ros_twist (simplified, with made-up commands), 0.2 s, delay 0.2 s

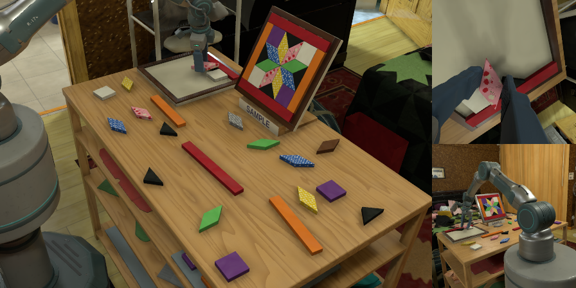R 757 -136 60, 25 15 -96, 83 47 30, 38. Base. Camera -348 -1160 840, 60 52 -61, 66 -75 2

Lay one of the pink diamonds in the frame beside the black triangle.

twist: {linear: {x: 0.001, y: 0.019, z: -0.008}, angular: {x: 0.00, y: 0.01, z: 0.04}}
gripper: {position: 0.034}
cmd_vel: {linear: {x: 0.000, y: 0.000}, angular: {z: 0.00}}
